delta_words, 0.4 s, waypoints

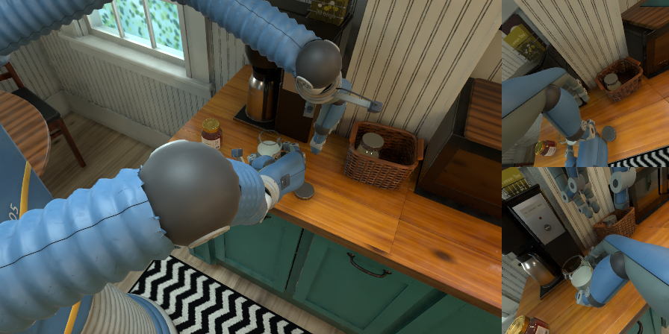R 81 761 705, -24 53 81, 96 0 29, 66, tips 25 27 198, 42 119 200, 11 120 199, -18 65 98. L 207 604 641, -1 100 0, -40 0 -92, 76, tips 26 -24 198, 42 -126 200, 11 -126 200, -18 -65 106. Camera 1768, 2 76 65, 100 -3 0

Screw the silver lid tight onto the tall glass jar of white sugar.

R left 69 down 3 away 18 tipaway 0 close 14t505531494i499484497m500484496r500502494 L right 5 down 36 away 5 tipaway 2 tipleft 8 close 1t500500500i500500500m500500500r500500500
